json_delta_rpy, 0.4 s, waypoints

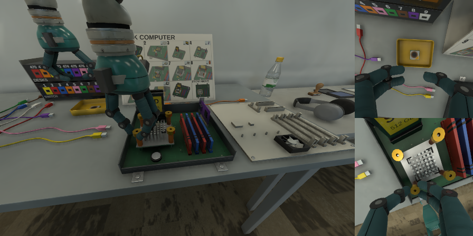R 411 49 73, 1 -1 -100, -37 -93 0, 14, tips 0 -15 146, 12 16 146, -12 15 147. L 647 264 126, 9 1 -100, 6 -100 -1, 33, tips 0 26 130, 12 -24 131, -12 -25 131. Base. Head -8 33. Camera 196 -12 235, 83 -12 -54, -14 -99 0

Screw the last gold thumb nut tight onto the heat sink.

{"right": {"position": {"x": 0.0, "y": 0.5, "z": 0.1}, "rotation": {"roll": 0.2, "pitch": 0.0, "yaw": 0.2}, "grip": 0.00, "thumb": {"thumb_x": 0.0, "thumb_y": 15.7, "thumb_z": -5.7}, "index": {"index_x": 0.0, "index_y": -10.0, "index_z": -3.1}, "middle": {"middle_x": 0.0, "middle_y": -11.0, "middle_z": -3.6}}, "left": {"position": {"x": 0.1, "y": -0.1, "z": -0.3}, "rotation": {"roll": 0.1, "pitch": 0.1, "yaw": 0.1}, "thumb": {"thumb_x": 0.0, "thumb_y": 0.3, "thumb_z": 0.0}, "index": {"index_x": 0.0, "index_y": 0.4, "index_z": 0.1}, "middle": {"middle_x": 0.0, "middle_y": 0.4, "middle_z": -0.1}}, "base": {"forward": 0.0, "left": -0.2, "turn_left": 0.0}}
